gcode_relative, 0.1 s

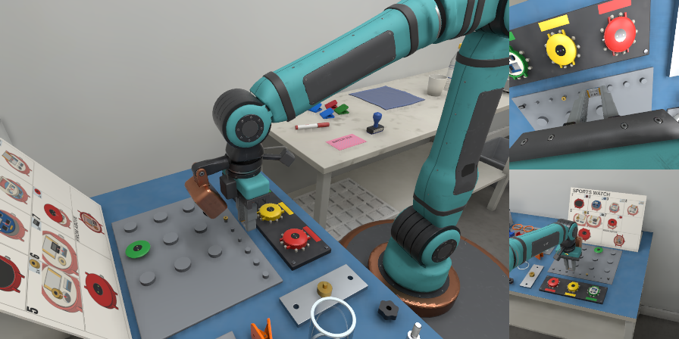R 584 26 860, 0 0 -100, -20 98 0, 23. Camera 707 527 1302, -23 -82 -53, -96 29 -3

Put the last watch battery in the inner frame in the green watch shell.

G91 G1 X-5.6 Y-22.0 Z0.3 A0.0 B0.0 C0.0 S20.2
